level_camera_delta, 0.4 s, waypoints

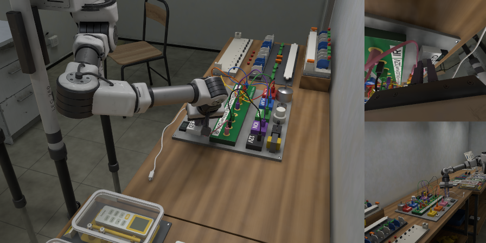R 57 626 948, -13 82 56, -98 -2 -19, 11. Base. Camera 677, 0 55 83, 100 0 0

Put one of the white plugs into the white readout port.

R500500500499500501511 B500500500
